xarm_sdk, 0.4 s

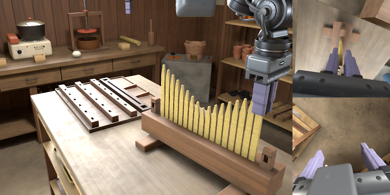R 397 -431 1193, 0 0 -100, 0 -100 0, 94. L -95 907 1114, 0 0 -100, 71 71 0, 18. Base. Camera 114 1488 1376, 8 -92 -39, -100 -9 -1
right.set_servo_cartesian([396.6, -430.8, 1193.0, -180.0, 0.0, 0.0])
right.set_gripper_position(850)
left.set_servo_cartesian([-94.8, 907.2, 1113.9, -179.7, 0.0, 134.9])
left.set_gripper_position(164)
base.move(0.0, 0.0, 0.0)

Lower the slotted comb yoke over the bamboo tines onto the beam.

left.set_servo_cartesian([-94.8, 907.1, 1122.9, -179.8, -0.1, 134.9])
left.set_gripper_position(542)
